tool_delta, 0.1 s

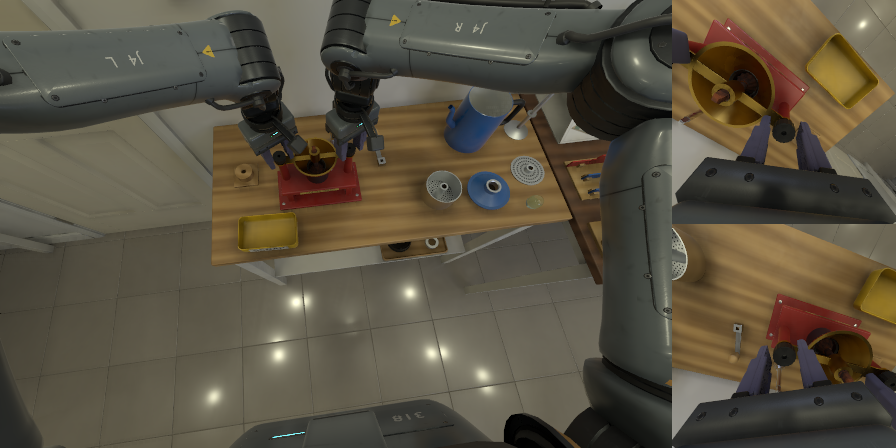R 31 519 353, 0 100 0, -82 0 -58, 38. L -128 519 332, 0 100 0, -82 0 -58, 38. Base. Camera 1489, 0 95 31, 100 0 0

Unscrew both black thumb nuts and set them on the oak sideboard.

R500500500500500500462 L500500500500500500462 B500500500
